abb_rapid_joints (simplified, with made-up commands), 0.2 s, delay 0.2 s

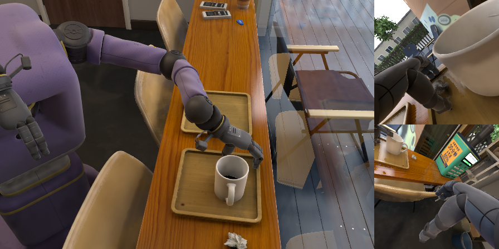R joints 129 11 -76 116 -100 106 -79, 462 8 204, 0 -1 -100, 100 0 0, 83, tips 17 -11 104, 26 92 107, 7 92 107. L joints 82 53 -58 88 31 -85 72, 701 444 26, 12 9 -99, -71 -69 -15, 66, tips 17 3 105, 26 -78 106, 7 -78 106. Torso joints 132. Camera 1066 -39 703, -58 46 -67, 63 78 0
T_ROB_R: MoveAbsJ [129.3,11.2,-76.3,115.9,-99.7,106.1,-78.7], v10, fine, tool0;
T_ROB_R: g_MoveTo 82.6;
T_ROB_R: Set_thumb [16.7,-10.8,104.2];
T_ROB_R: Set_index [26.3,91.8,106.6];
T_ROB_R: Set_middle [7.2,91.8,106.6];
T_ROB_L: MoveAbsJ [82.4,52.7,-57.7,88.1,30.8,-85.0,72.0], v10, fine, tool0;
T_ROB_L: g_MoveTo 65.7;
T_ROB_L: Set_thumb [17.4,2.8,105.0];
T_ROB_L: Set_index [26.3,-78.4,106.4];
T_ROB_L: Set_middle [7.2,-78.4,106.4];
Set_torso [131.9];

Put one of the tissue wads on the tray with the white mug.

T_ROB_L: MoveAbsJ [83.9,52.8,-57.0,89.0,31.4,-86.7,70.5], v100, fine, tool0;
T_ROB_L: g_MoveTo 63.3;
T_ROB_L: Set_thumb [17.0,-0.6,104.9];
T_ROB_L: Set_index [26.3,-78.4,105.9];
T_ROB_L: Set_middle [7.2,-78.7,106.4];
